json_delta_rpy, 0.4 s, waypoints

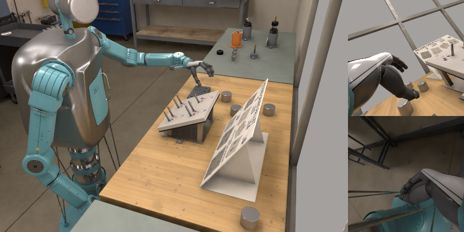R 143 -117 576, -26 91 -34, 77 -1 -63, 0, tips 16 40 124, 21 52 125, 4 57 125. L 609 262 995, 44 -64 -63, -58 34 -74, 72, tips 15 -3 124, 21 -90 126, 4 -90 125. Base. Camera 493 -1077 1620, -3 84 -53, 100 2 -3

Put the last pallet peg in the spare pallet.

{"right": {"position": {"x": 2.3, "y": 0.7, "z": 2.2}, "rotation": {"roll": -2.2, "pitch": -3.3, "yaw": 2.6}, "thumb": {"thumb_x": -0.1, "thumb_y": 1.3, "thumb_z": -0.3}, "index": {"index_x": 0.1, "index_y": 0.0, "index_z": -0.4}, "middle": {"middle_x": 0.2, "middle_y": -1.3, "middle_z": -0.8}}, "left": {"position": {"x": -0.2, "y": 0.1, "z": 0.0}, "thumb": {"thumb_x": 0.1, "thumb_y": 0.0, "thumb_z": 0.0}, "index": {"index_x": 0.0, "index_y": -0.2, "index_z": 0.0}, "middle": {"middle_x": 0.0, "middle_y": -0.2, "middle_z": 0.0}}, "base": {"forward": -0.4, "left": 0.5, "turn_left": 0.0}}
